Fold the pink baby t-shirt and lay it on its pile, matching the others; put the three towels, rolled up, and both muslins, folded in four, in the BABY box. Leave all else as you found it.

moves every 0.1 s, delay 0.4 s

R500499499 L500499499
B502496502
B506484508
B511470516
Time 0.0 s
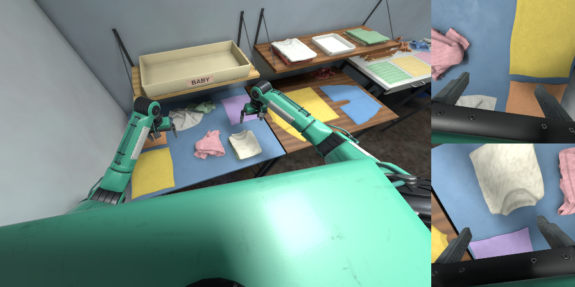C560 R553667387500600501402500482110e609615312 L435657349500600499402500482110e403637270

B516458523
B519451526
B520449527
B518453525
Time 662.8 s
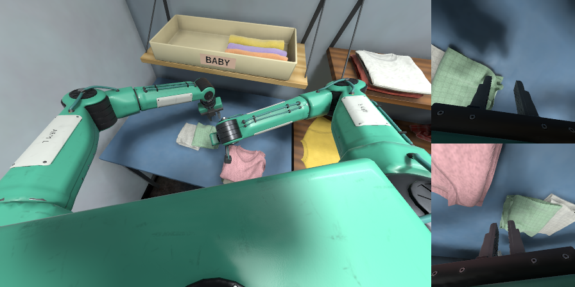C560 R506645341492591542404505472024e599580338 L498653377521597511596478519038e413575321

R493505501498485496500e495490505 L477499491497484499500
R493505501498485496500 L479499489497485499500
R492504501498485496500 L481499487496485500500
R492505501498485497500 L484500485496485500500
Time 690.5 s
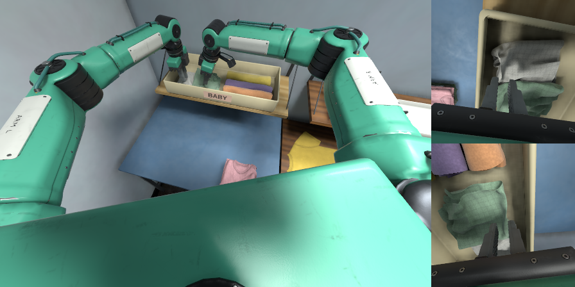C560 R489612406480596518474513404018e579552347 L462615410509599509528488595017e412558323

R521479500510501501500 L497478507511499495500e488493497
R521480500510501501500e522491492 L497479508510499495500
R513488500 L499487505507500497500
R503495499502500500500
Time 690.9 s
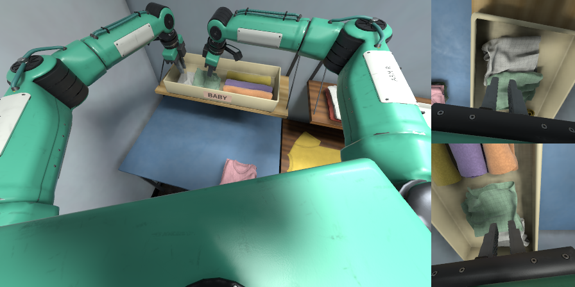C560 R495603407480593530473524407018e586547345 L462605413515596522527475593017e406555321

hold
L499500499
R500499499
hold
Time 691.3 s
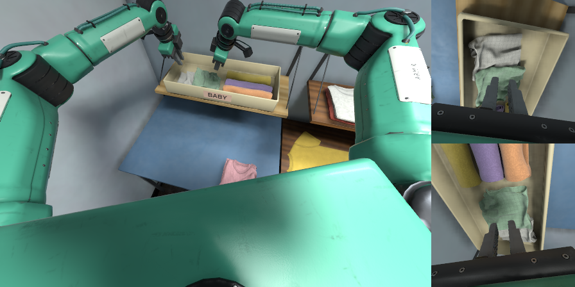C560 R502596408480589540472534410018e595543342 L461598416519592533525462589017e400551319

hold
hold
L500499498
hold
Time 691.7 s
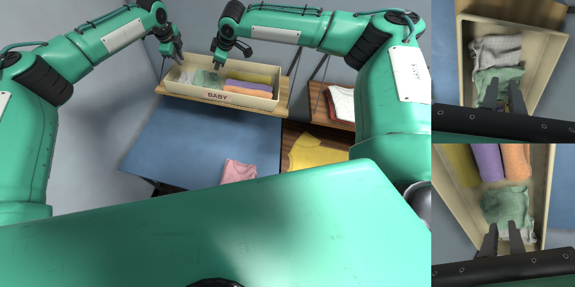C560 R502596408480589541472534410018e595543342 L461599416520592533525462589017e400552319

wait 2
R501497496 L501499501503505501511
R502496494 L503500504506511503500
R503495493501500500500 L503501504507513505500
R503495493 L504501504507512505500
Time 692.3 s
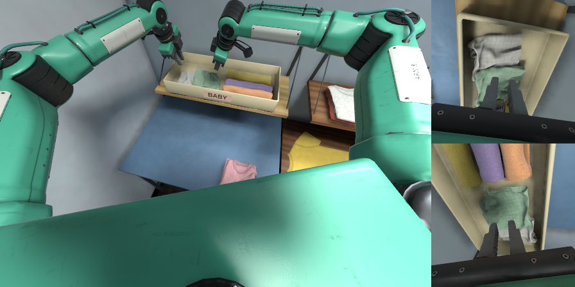C560 R502596408480589541472534410018e595543342 L461598416520592533525462589017e400552319

R503495493 L504502505507512505500
R503495493500500499500 L504502505507512506500
R503495493 L504502505507512506500
R503495492501501499500 L504502504507513506500
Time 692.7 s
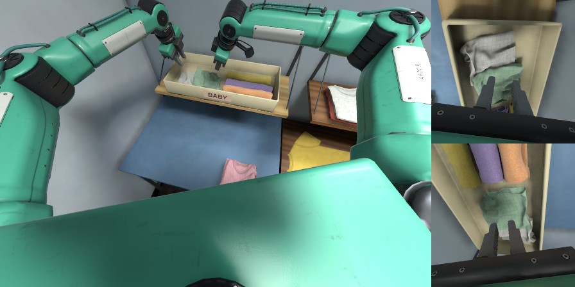C560 R503595406480589541472535411018e597542341 L462599418520590538540457581028e400552319

R503496492 L503502504506512506500
R503496492 L503502505506512507500
R503496492 L504503505507512507500
R503496493501500499500 L505503505507511507500
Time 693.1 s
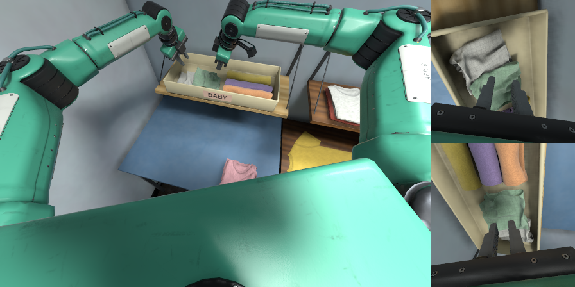C560 R504593404481589541472536411018e599541340 L465600421520588543558454567028e401554319

R503497492 L505503505507512507500
R503497492 L504503505506512507500
R504496492501500499500 L503504504506511507500
R503496491 L504504504506511508500e508501502
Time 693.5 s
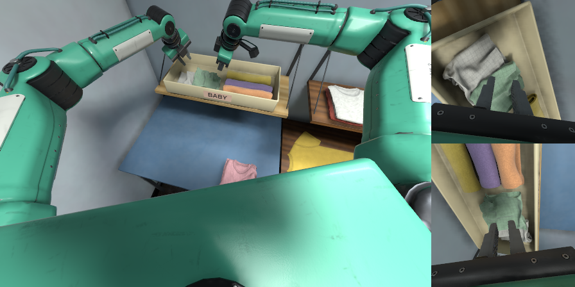C560 R506592401481589542472537411018e601541339 L466602424520586548574455550028e402555320

R503497491 L505504504506511508500e510499504
R504497491e502497498 L505504505506511508500
R504497491501500499500e503497498 L505506505506512509500
R504496491e501496499 L505504505506512509500
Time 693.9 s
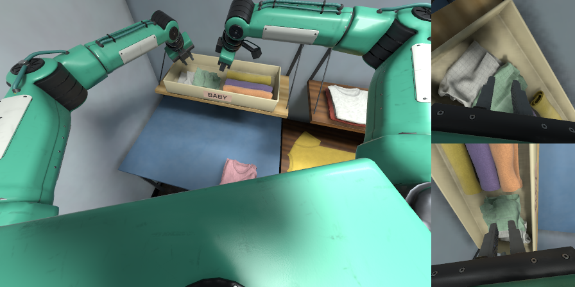C560 R507591398483588544473538412018e603540338 L468604427519583552586460532028e404556320

R504499490501501499500e502500499 L504507504506511509500
R504497491501501499500 L505507504506511509500
R504497490 L505508504506511509500
R504497491501500499500 L505507505505510509500
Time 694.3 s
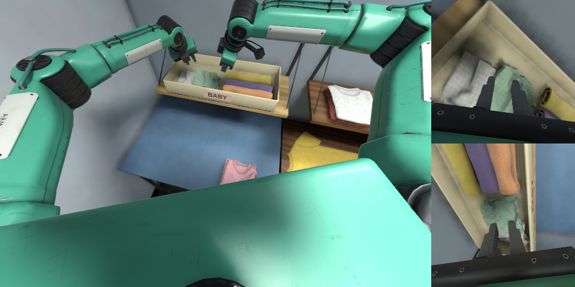C560 R509589394483588545473539412018e605538337 L471607430518581556595470512028e407555321

R504498490 L505507505505510510500
R504498490500500499500 L506508504505511510500
R504498490501501498500 L505508504505511510500
R504498490 L504507504505510510500
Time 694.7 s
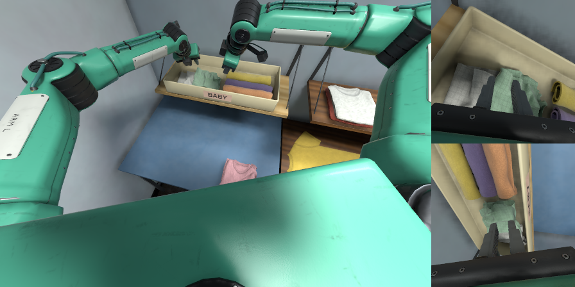C560 R511589391485588546472541413018e608538336 L473610432517578560598483494028e410557322

L502504502504506506500
hold
L499499498
hold
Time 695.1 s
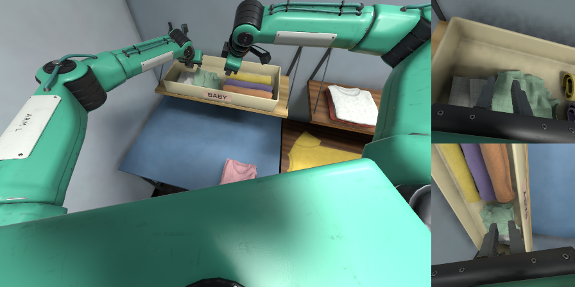C560 R513588387487587547473542414018e609537335 L476614435515576563597500477028e415558323

R499499498
hold
hold
R499499497
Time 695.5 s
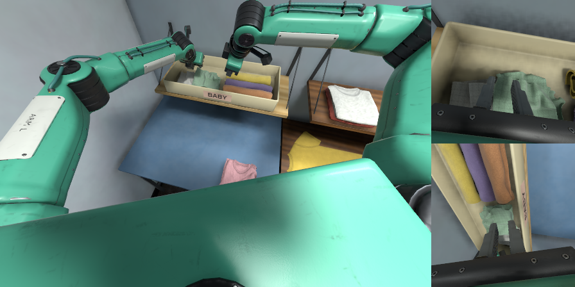C560 R514588387487587547473543414018e610537334 L476615436515575564596503474028e416559324

hold
hold
hold
L499506501500500500505
L500513504
